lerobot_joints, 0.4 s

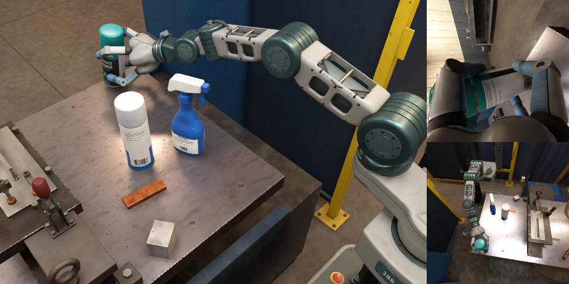R joints 103 -20 66 49 -20 -4 -144, 228 -895 89, 45 -82 -35, 50 55 -66, 80, tips 0 -47 156, 54 0 157, 0 52 157, -45 0 156. Torso joints 538. Camera 670 22 757, -47 -52 -72, -74 67 -1
{"j1.pos": 103.1, "j2.pos": -20.0, "j3.pos": 66.4, "j4.pos": 49.2, "j5.pos": -20.1, "j6.pos": -3.7, "j7.pos": -144.2, "grip.pos": 50, "thumb_x.pos": 0.0, "thumb_y.pos": -46.6, "thumb_z.pos": 155.6, "index_x.pos": 53.6, "index_y.pos": 0.0, "index_z.pos": 157.2, "middle_x.pos": 0.0, "middle_y.pos": 52.2, "middle_z.pos": 156.9, "ring_x.pos": -45.4, "ring_y.pos": 0.0, "ring_z.pos": 156.1, "t1.pos": 537.7}

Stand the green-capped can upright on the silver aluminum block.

{"j1.pos": 99.9, "j2.pos": -16.1, "j3.pos": 60.1, "j4.pos": 44.1, "j5.pos": -22.3, "j6.pos": 13.6, "j7.pos": -140.5, "grip.pos": 40, "thumb_x.pos": 0.0, "thumb_y.pos": -25.8, "thumb_z.pos": 149.8, "index_x.pos": 9.6, "index_y.pos": 2.0, "index_z.pos": 142.2, "middle_x.pos": 2.0, "middle_y.pos": 9.2, "middle_z.pos": 141.9, "ring_x.pos": -10.4, "ring_y.pos": 2.0, "ring_z.pos": 143.1, "t1.pos": 537.9}
